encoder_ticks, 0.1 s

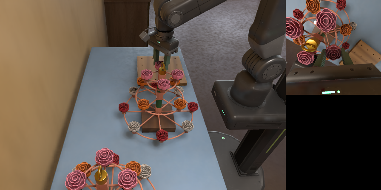R joints -8 20 97 0 63 -31, 464 -8 268, 0 0 -100, 63 -78 0, 42. Torso joints 467. Base. Camera 571 662 727, -4 -73 -68, -100 4 2
1956,2279,3148,2048,2764,1698,42,467,0,0,2048

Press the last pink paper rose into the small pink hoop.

1955,2283,3155,2047,2754,1700,33,466,0,0,2048
